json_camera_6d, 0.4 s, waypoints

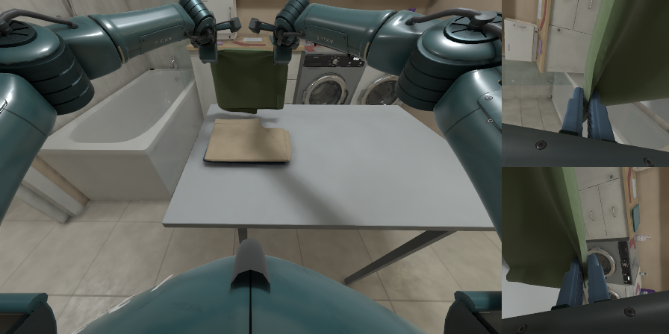R 88 -388 568, -3 -29 96, 1 -96 -29, 8. L -124 -393 567, -1 -30 95, 1 95 30, 7. Base. Head 0 45. Camera 1195, 0 -71 -71
{"right": {"position": [0.088, -0.388, 0.568], "rotation": [-1.000, 0.001, -0.029, 0.007, -0.957, -0.291], "gripper": 0.008}, "left": {"position": [-0.124, -0.393, 0.567], "rotation": [1.000, -0.010, 0.011, 0.006, 0.953, 0.304], "gripper": 0.007}, "base": [0.000, 0.000, 0.000], "head": [-0.001, 0.784]}

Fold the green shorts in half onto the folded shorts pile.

{"right": {"position": [0.089, -0.381, 0.590], "rotation": [-1.000, 0.002, -0.029, 0.007, -0.953, -0.302], "gripper": 0.007}, "left": {"position": [-0.124, -0.385, 0.588], "rotation": [1.000, -0.011, 0.011, 0.007, 0.950, 0.312], "gripper": 0.005}, "base": [0.000, 0.000, 0.000], "head": [0.000, 0.784]}
